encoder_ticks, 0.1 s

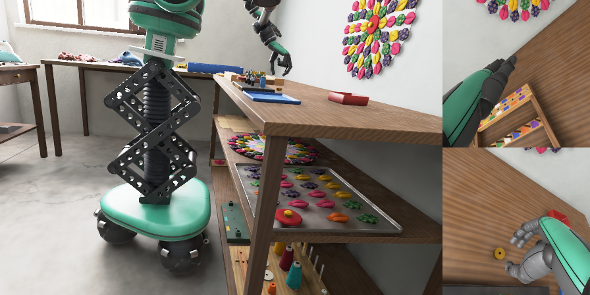R joints 99 4 -103 88 56 -88 107, 507 87 883, 0 0 -100, 95 -31 0, 32, tips 15 24 124, 24 70 125, 6 71 126, -10 40 66, -22 39 60. L joints 18 126 -13 116 110 -40 21, 471 392 1053, 0 0 -100, -100 0 0, 29, tips 56 -104 74, 27 -143 97, 5 -153 102, -18 -145 97, -39 -121 88. Torso joints 231. Base. Camera 144 -1160 916, 10 94 -31, 99 -7 9
3179,2088,880,3054,2682,1052,3269,32,15,24,124,24,70,125,6,71,126,-10,40,66,-22,39,60,2256,3484,1902,3366,3296,1595,2290,29,56,-104,74,27,-143,97,5,-153,102,-18,-145,97,-39,-121,88,231,0,0,2048

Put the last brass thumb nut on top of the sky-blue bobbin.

3154,2135,842,3073,2623,1200,3150,32,15,24,124,23,70,125,6,71,126,-10,40,66,-21,39,59,2256,3484,1901,3366,3295,1595,2290,30,56,-104,74,27,-144,96,5,-153,102,-18,-145,97,-40,-123,85,231,0,0,2048
